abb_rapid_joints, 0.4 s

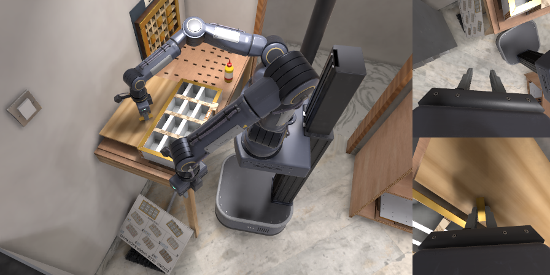R joints -6 80 46 55 -67 77 18, 581 54 909, 0 0 -100, 56 -83 0, 17. L joints 78 -3 39 116 -17 55 -65, 280 426 1051, 0 -1 -100, -58 -81 1, 40. Torso joints 583. Base. Camera 151 770 1879, 12 -55 -83, -98 -19 -2
T_ROB_R: MoveAbsJ [-6.0,80.3,45.7,54.8,-66.8,77.4,18.5], vmax, fine, tool0;
T_ROB_R: g_MoveTo 17.0;
T_ROB_L: MoveAbsJ [77.6,-2.8,39.5,116.4,-16.8,54.6,-65.3], vmax, fine, tool0;
T_ROB_L: g_MoveTo 39.7;
Set_torso [583.3];
Set_base [0.0,0.0,0.0];

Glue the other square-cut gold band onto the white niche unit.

T_ROB_R: MoveAbsJ [-1.0,70.0,48.4,77.0,-66.4,75.6,18.3], vmax, fine, tool0;
T_ROB_R: g_MoveTo 12.1;
T_ROB_L: MoveAbsJ [77.6,-2.9,39.5,116.4,-16.8,54.6,-65.3], vmax, fine, tool0;
Set_base [-0.1,0.0,0.0];
